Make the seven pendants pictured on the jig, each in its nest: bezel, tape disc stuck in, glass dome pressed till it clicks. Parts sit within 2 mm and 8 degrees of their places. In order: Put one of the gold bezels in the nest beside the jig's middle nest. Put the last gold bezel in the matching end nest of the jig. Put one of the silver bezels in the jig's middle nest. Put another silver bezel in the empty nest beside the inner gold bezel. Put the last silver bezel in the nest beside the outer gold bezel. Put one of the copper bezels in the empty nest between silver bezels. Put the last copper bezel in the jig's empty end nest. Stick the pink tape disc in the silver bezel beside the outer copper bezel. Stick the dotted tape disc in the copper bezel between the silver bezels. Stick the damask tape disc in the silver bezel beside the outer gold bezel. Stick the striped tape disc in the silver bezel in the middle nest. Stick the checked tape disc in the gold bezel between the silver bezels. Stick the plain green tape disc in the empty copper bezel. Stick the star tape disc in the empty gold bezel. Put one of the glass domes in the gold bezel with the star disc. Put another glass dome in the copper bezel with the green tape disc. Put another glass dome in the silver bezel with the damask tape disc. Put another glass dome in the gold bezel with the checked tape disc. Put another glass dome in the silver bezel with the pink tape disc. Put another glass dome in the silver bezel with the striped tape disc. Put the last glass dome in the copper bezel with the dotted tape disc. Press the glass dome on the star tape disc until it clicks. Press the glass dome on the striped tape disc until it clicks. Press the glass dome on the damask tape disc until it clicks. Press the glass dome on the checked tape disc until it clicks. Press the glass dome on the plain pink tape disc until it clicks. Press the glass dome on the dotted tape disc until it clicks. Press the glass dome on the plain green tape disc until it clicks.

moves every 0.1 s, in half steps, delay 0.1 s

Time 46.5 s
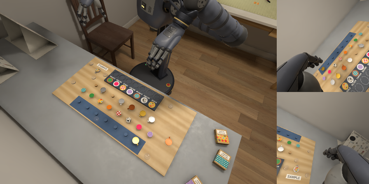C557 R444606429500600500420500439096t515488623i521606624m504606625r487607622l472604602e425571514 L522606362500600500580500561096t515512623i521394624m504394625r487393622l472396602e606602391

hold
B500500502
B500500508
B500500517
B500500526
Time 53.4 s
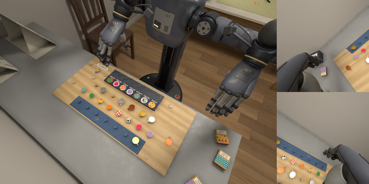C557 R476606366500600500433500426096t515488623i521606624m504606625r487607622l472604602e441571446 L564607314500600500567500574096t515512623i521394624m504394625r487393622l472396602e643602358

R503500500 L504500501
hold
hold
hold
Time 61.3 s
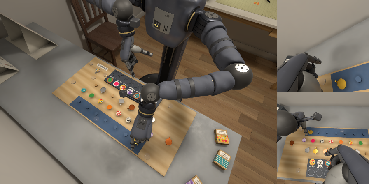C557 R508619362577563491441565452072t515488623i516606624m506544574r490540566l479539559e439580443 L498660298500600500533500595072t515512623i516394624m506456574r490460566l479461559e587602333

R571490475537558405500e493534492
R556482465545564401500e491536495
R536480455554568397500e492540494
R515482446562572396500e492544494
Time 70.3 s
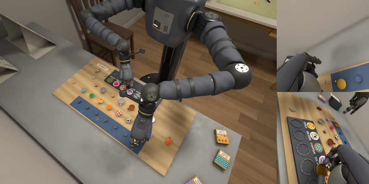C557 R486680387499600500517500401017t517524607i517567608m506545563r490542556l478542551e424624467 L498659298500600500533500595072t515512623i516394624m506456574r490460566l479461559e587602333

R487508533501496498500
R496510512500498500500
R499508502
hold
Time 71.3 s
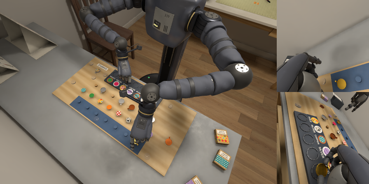C557 R484683391501600500518500402017t517524607i517567608m506545563r490542556l478542551e423626473 L498660298500600500533500595072t515512623i516394624m506456574r490460566l479461559e587602333

R499514502501502493500
R500510500
R501508498
R501504498
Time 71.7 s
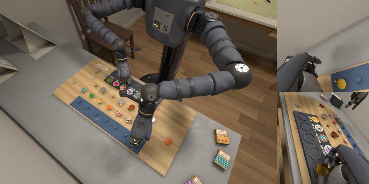C557 R485686391505600500517499401017t517524607i517567608m506545563r490542556l478542551e423627474 L498660298500600500533500595072t515512623i516394624m506456574r490460566l479461559e587602333

hold
R500500500498500499500
hold
hold
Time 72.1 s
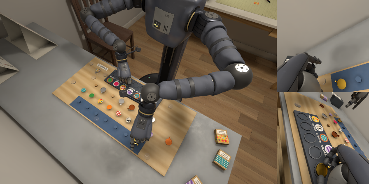C557 R485686391506600499517498401017t517524607i517567608m506545563r490542556l478542551e423627474 L498660298500600500533500595072t515512623i516394624m506456574r490460566l479461559e587602333

Rt500502499i500497499 Lt500492501i500508501
Rt499500500i500499500 Lt500488501i500511501
Rt500498500i500502500 Lt500488501i500512501
Rt500497500i500503500 Lt500489498i499513492
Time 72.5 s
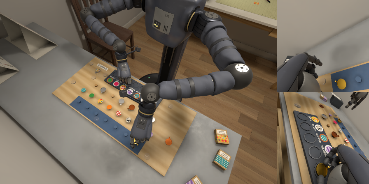C557 R485686391506600499517498401017t517524607i517568608m506545563r490542556l478542551e423627474 L498660298500600500533500595055t515501624i516406625m506456574r490460566l479461559e587602333

Rt500495500i500505500 Lt500489491i500514486
Rt499494500i499507500m500499503r500499502l500499501 Lt501487483i501512483
Rt499494500m500500506r501497503l501497503 Lt501490485i501505491
Rm500500506r500499506l500499504 Lt499496492i500503496
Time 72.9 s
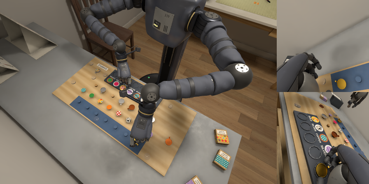C557 R485686391506600499517498401027t516518607i516575608m506544566r490541558l478540552e423627474 L498660298500600500533500595032t517486610i516422609m506456574r490460566l479461559e587602333

Rt500500499m500500506r500499504l501499503 Lt499498498i499499500
Rt500501500m500499505r500500503l501500506 Lt499499501i500502499m500500499r500500499
Rm500499504r500500502 Lt500498498m500501500r500499500
Rt500501500i500500499m500500503r500500502 Lt500499500i500501500m500501500
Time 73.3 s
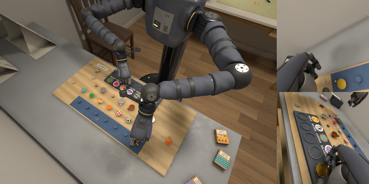C557 R485686391506600499517498401027t516517607i516576608m506543573r490540563l479539558e423627474 L498660298500600500533500595029t515484608i516423608m506456574r490460566l479461559e587602333

Rr500500502 Lt501496498i501503499m500500498r500500498l500500499
Rr500500502 Lt500500499i500501499m500499500r500501500l500500501
R502496501r500500502 L500502500500502500500t501499499l500500501
R502490501 L500506500500504500500r500500501
R497486500 L500512500500506500500i500499501m500500501
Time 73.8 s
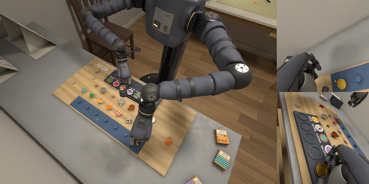C557 R485685391506600499517498401027t516518607i516576607m506544574r490540565l479539559e423627474 L498660298500600500534500594026t516482606i516425607m506456574r490460566l478461560e587602333

R492486497 L499516502500508500500
R483486492502498501500 L499520502500510500500
R473488489500496503500 L499524502498514499500
R462490483499494502500 L499526502499514502500
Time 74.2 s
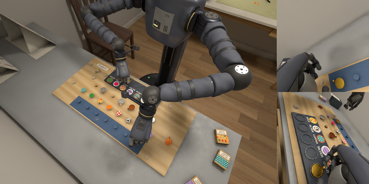C557 R481682390505600500518499402027t516518607i516576607m506544574r490540566l479539559e422624474 L498664298500600500541500591026t517482606i516424608m506456574r490460566l478461560e588604333

R451492479499492502500 L499526502499514502500
R441494474500492503500 L497528500500514500500
R431494471500490503500e493470505 L497530500500516500500
R426494467500490503500e496470499 L497532500500516500500
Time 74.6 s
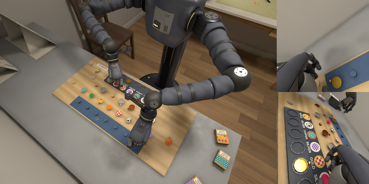C557 R469681384503600500525499403027t516518607i516576607m506544574r490540566l479539559e421619476 L497671298500600500551500586026t517482606i516424608m506456574r490460566l478461560e589607333

R425492466500490503500 L499532502500516500500
R432494469500490503500 L499528502500516500500
R437498473498490503500 L499526502500514500500
R448500479498492503500 L497522500500510500500
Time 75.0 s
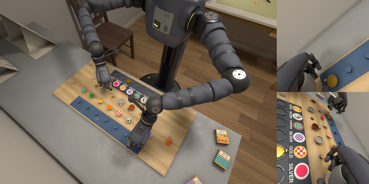C557 R454680378501600500532500405027t516518607i516576607m506544574r490540566l479539559e420616474 L497677298500600500561500579026t517482606i516424608m506456574r490460566l478461560e589610333

R460502483499494502500 L499520502500508500500
R472504488 L499516502499506502500
R483506492502498501500 L500512500499504502500
R492506497 L500508500500502500500
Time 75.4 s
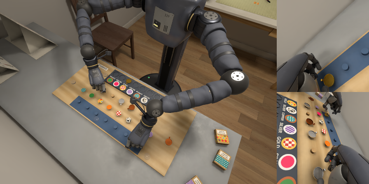C557 R447681375501600500535500406027t516518607i516576607m506544574r490540566l479539559e421617473 L497681298500600499565501576026t517482606i516424608m506456574r490460566l478461560e589611333

R496506499 L500506500
L500504500
R500502500
hold
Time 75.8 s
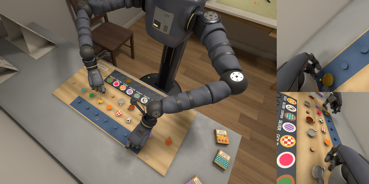C557 R446681375500600500535500406027t516518607i516576607m506544574r490540566l479539559e421617473 L497682298500600499565500576026t517482606i516424608m506456574r490460566l478461560e589612333

R502500501
hold
R499506502 L500508503
R499520502 L500520503
R500526500 L502524501e493504499
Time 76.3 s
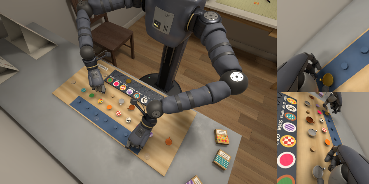C557 R446682375500600500535500406027t516518607i516576607m506544574r490540566l479539559e421618473 L497683299500600500565500576026t517482606i516424608m506456574r490460566l478461560e589613333

R500524500 L501522498
R500516500 L500514500
hold
hold
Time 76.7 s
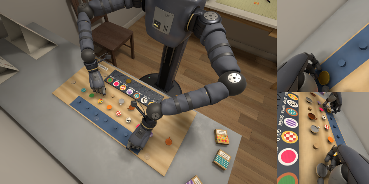C557 R446687375500600500535500406027t516518607i516576607m506544574r490540566l479539559e422620472 L497687299500600499565500576026t517482606i516424608m506456574r490460566l478461560e588613333

hold
R500500500t501504500i501496500 L500500500501500498500t500496500i500505500
Rt501505500i501495500 Lt500495500
L500500500i500505500
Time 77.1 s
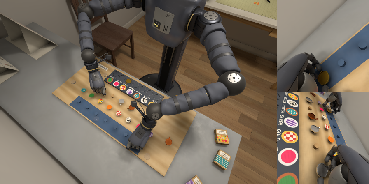C557 R446687375500600500535500406022t517521607i517573607m506544574r490540566l479539559e422620472 L497687299501600500565500576022t517479607i516427608m506456574r490460566l478461560e588613333

Ri500495501 Li501505500
Ri500496501 Li501505500
Ri500495500 Li501505500
Rt500503500i501495500 Lt501497500i500503500
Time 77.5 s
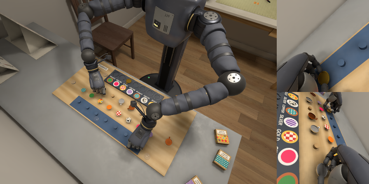C557 R446687375500600500535500406018t517523607i517568608m506544574r490540566l479539559e422620472 L497687299501600500565500576017t516477607i517433608m506456574r490460566l478461560e588613333

Ri500499500 Lt500500499i500501499
Rt500502499i500498499m500500499 Lt500497499i500503498m500500498r500500498l501500498
Rt500503498i500496498m500500497r500500498l500500498 Li501504498m500500497r500500497
R500500500i501496498r500500497 L500500500t500496499i500505499m500500497l501500497
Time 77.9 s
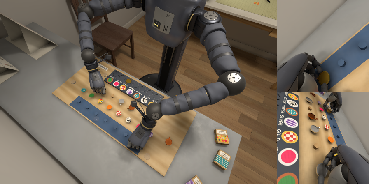C557 R446687375500600500535500406016t517524607i517567608m506544573r490540565l479539559e422620472 L497687299501600500565500576016t517476607i517433607m506456573r490460565l479461559e588613333

R500492500t500504498i501494498m500500497l500500497 L500492500t500496498i501505498m500500497r500500497
R502484501t500505499m500500497r500500497 L502484501m500500497r500500497l501500497
R512476502m500500497r500500497l501501498e496480502 L507476513500506500500i501506498m500500497r500500497
R525474504499504502500t500504498m500500497l501501498 L517474534500516500500m500500497r500500497l500500498
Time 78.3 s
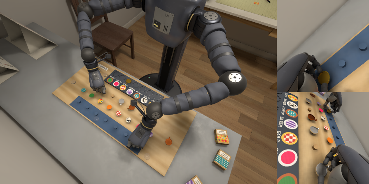C557 R447684375500600500535500406016t517524607i517567608m506544569r490540561l479540556e421618473 L497684300501600500566500575016t517475607i517432608m506456569r490460561l479460555e590612333

R548480510499508502500m500500497r500500497l501501498 L530480562500528500500m500500497r500500497l500500498
R567490515500510500500 L543490585500540500500e568488511
R580494515500510500500m500500497r500501497l500500498 L549494600500548500500m500500497r500499498l500499498e573484514
R583494515500512500500 L551496607502550501500
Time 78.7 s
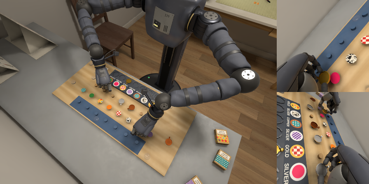C557 R460681377499600500529500404016t517525607i517567608m506544566r490540559l479541554e421616472 L506681316500600499584500555016t517475606i517432608m506456566r490460558l479460553e603609335

R584496516501514498500m500500497l500500498 L552498608502550501500
R584498516501514498500 L552498608501552498500m500499498r500499499l500499499
R584498516500512500500m500501498r499501499l500501499 L553498611501552498500
R582498516500512500500 L552498608503552500500
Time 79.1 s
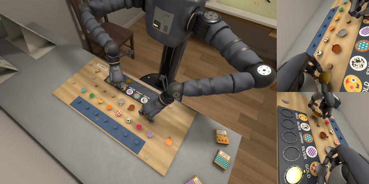C557 R478680381500600500519500402016t517525607i517567608m506544563r490541557l479541552e423619466 L517680340500600499598500520016t517475606i517432608m506455563r490459557l478459552e617609340

R579498517500512500500 L550498604502550501500r499499499l500499499
R573500514500512500500r500502499l500500499e521518458 L545500594500544500500
R554502509500508500500 L534504570501532498500
R532506505501504498500 L519508543503520500500t499497499r500498499
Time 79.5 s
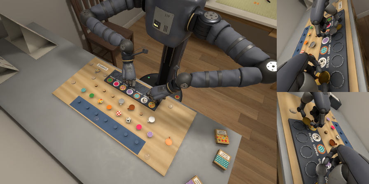C557 R494680383499600500511500401016t517525607i517567608m506545562r490543556l478541551e427624458 L527680359500600499599500489016t517475606i517432608m506455563r490458556l478458551e626609345

R513508503501502498500 L508510519503510500500t499498499r500499500
R504508501 L502510507501504498500t499499499i501504498m500500501r500500501l501501501
R502506501 Lm500501503r500501503l501501502
Lm500501504r500501503l501501503
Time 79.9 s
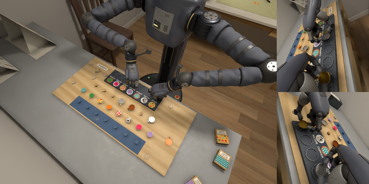C557 R495682384500600500510500401016t517525607i517567608m506545562r490543556l478541551e428625457 L528682361500600500599500484016t517475607i517433608m506455564r490458557l478459552e626609345

Lt499499499
hold
R497502500 L498500499502500501500
R497508500498498493500 L500508497510496503500
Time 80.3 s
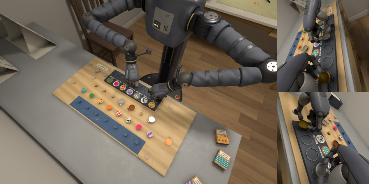C557 R495682384500600500510500401016t517525607i517567608m506545562r490543556l478541551e428625457 L528682361500600500599500484016t516476607i517433608m506456567r490458559l479459554e626609345

R497516500498498486500 L499516494518492504500
R497516500499498489500 L499516494515492504500
R497514500499498494500 L500514497m500500501r500500501l500501501
R500510500 L500510500503498500500
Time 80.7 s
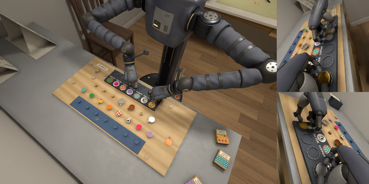C557 R495685384507600499512498401016t517525607i517567608m506545562r490543556l478541551e427628461 L527685361497600509599504489016t516476607i518433608m506456567r490458559l479459554e627610345

hold
R500502500 L500502500
hold
hold
Rt500503499i501495498 Li500503499
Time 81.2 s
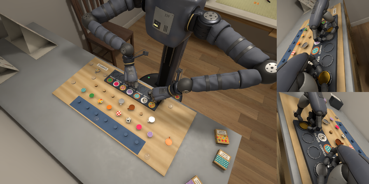C557 R495686384507600499512498401016t517525607i517567608m506545562r490543556l478541551e427629461 L527686361498599510599504489016t516476607i518433608m506456568r490459560l478460555e626610345

Rt500501499i500498499 Lt500499500i500501500
Rt500499500i500501500 Lt500501500i500499500
Rt500497500i500502500 Lt500503500i500498500
Rt500496501i500504500 Lt500504500i500496500
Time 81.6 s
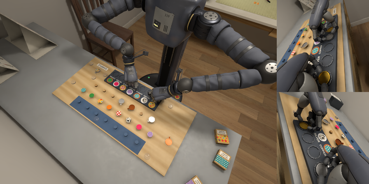C557 R495686384507600499512498401018t517524607i517568608m506545562r490543556l478541551e427629461 L527686361498599510599503489017t516476607i517432608m506456568r490459560l478460555e626610345

Rt499495501i499505500 Lt499505500i499495500
Rt498493501i499509500m500499505r500498504l500499504 Lt499505500i499493499m500500503r500500502l500500502
Rt497493500i499506499m500499506r500499503l500499503 Li499495499m500500505l501501503
Rt499497499i500503499m500501507r500498507l501498506 Lt501501500m500500505
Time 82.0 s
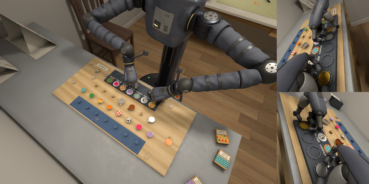C557 R495686384507600499512498401028t515517607i516576608m506544566r490542559l478540553e427629461 L527686361498599510599503489027t516482607i516425607m506456570r490459562l478460557e626610345

Rt501501499m500500506r500500504l501500503 Lt501500500r500500502l501501502
Ri500499500m500500505r500500504l500500503 Lm500500502r500500502l500500502
Rm500499504r500500502l500500502 Lr500500502
R502498501r500500502 L502498501r500500502
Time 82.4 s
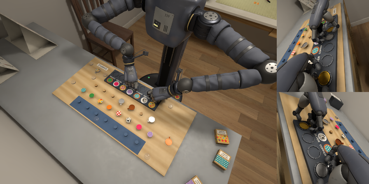C557 R495686384507600499512498401027t516517607i516576608m506544573r490541563l478540557e427629461 L527686361498599510599503489027t516482607i516424607m506456574r490459564l479461559e626610345

R502490501 L502490501r500501501
R498482499r500500501l501500501 L498482499r500501501e503490500
R492480488500496500500r500499501 L494480488497502500500r500501501e497488498
R484482475500488503500l501500501 L491482473497506500500
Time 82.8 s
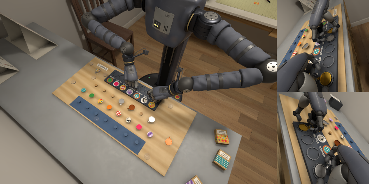C557 R495683383507600499513498401027t516518606i516576608m506544574r490541565l479539559e427627461 L527683360497600509599504489027t516482607i516424607m506456574r490460566l479461559e627609345

R472486455500478503500r500499501 L485486448496512499500
R459492436501468506500 L480490425494516498500
R449492426501464506500 L476492412493518499500
R447490422499462504500 L472492409493518499500
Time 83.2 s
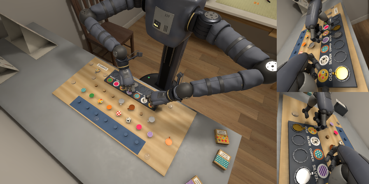C557 R486681371504600501534500406027t516518606i516576608m506544574r490540566l479539559e427619455 L523680345499600505598502478027t516482607i516424607m506456574r490460566l479461559e621608342

R450492425496464505500 L474494413491518498500
R455496431496466505500 L478498421493516499500
R467502451498474503500 L483504441494512501500e466500485
R480506471498484503500 L489506463494508501500
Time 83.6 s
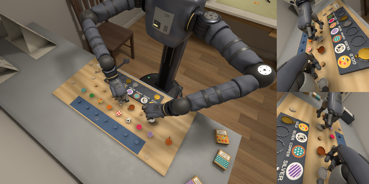C557 R477680356501600500555500417027t516518606i516576608m506544574r490540566l479539559e432618448 L518680328500600501594501467027t516482607i516424607m506456574r490460566l479461559e613609338

R490508490499492502500 L495506483
R498508499e503498492 L500508497
Re501494496
hold
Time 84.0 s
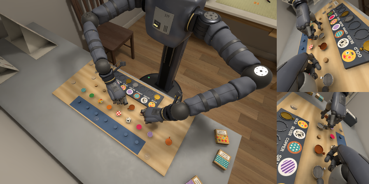C557 R476681355500600500558500419027t516518606i516576608m506544574r490540566l479539559e433619446 L518682326500600500594500465027t516482607i516424607m506456574r490460566l479461559e611609337

hold
hold
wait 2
R499500502
hold
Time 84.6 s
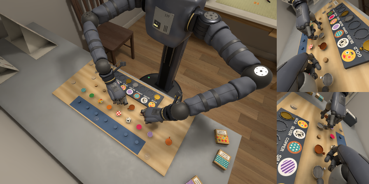C557 R475682355500600500558500419027t516518606i516576608m506544574r490540566l479539559e433619446 L518682326500600499594500465027t516482607i516424607m506456574r490460566l479461559e611609337

hold
hold
R500512500 L500512500
R497524500 L500524500
R497526500 L500526500
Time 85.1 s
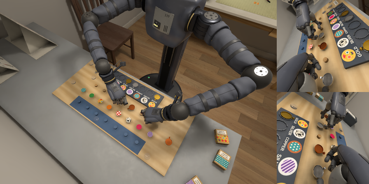C557 R475683355500600500558500419027t516518606i516576608m506544574r490540566l479539559e433621446 L518683326500600499594500465027t516482607i516424607m506456574r490460566l479461559e610610337

R498520499 L500520500
L499510502
hold
hold
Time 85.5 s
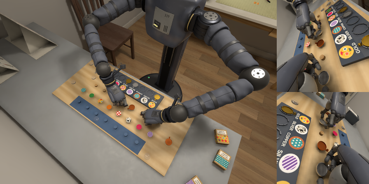C557 R475687355500600500558500419027t516518606i516576608m506544574r490540566l479539559e433622446 L517687326500600499594500465027t516482607i516424607m506456574r490460566l479461559e610611337

R500500500
Rt500504500i500496500 Lt500495500i500504501
Rt500505500i500495500
Ri501495500 Li500505500
Ri501495500 Li501505500
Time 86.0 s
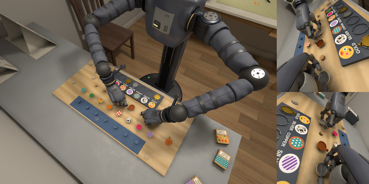C557 R475687355500600500558500419022t516521607i517572608m506544574r490540566l479539559e433622446 L517687326500600499594500465022t516478607i516427608m506456574r490460566l479461559e610611337

Rt501502500i501495500 Li501506500
Ri500495500 Lt501499500i501505500
Rt500496500i500495500 Lt500504500i501505500
Rt500500499i500499499 Li501505500
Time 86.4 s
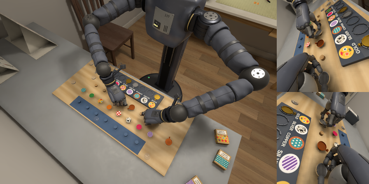C557 R475687355500600500558500419017t517523607i517567608m506544574r490540566l479539559e433622446 L517687326500600499594500465017t517477607i518433608m506456574r490460566l479461559e610611337

Rt500504499i501498499m500500498r500500498l500500499 Lt500498499i500502499
Rt500506499i500497499m500500497r500500497l500500497 Lt500493499i500503498m500500497r500500497l500500498
R500498500m500500497 Li500502498l501500497
R500492500i501495498m500500497r500500497 L500494500i501505498m500500497r500500497
